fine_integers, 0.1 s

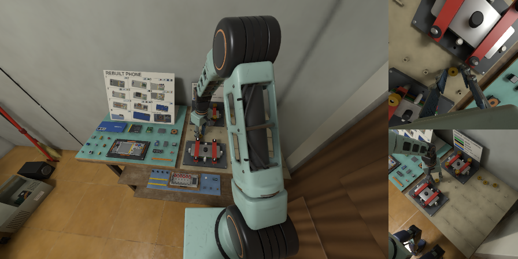R 504 99 14, 0 0 -100, -72 70 0, 41. Base. Head 0 49. Camera -2 135 639, 66 0 -75, 0 -100 0
50381,9949,1374,-12205,28931,1,4052,0,0,0,0,8539

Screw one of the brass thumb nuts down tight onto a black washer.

50382,9948,1390,-12213,28930,26,52,-2,-7,-1,0,8537
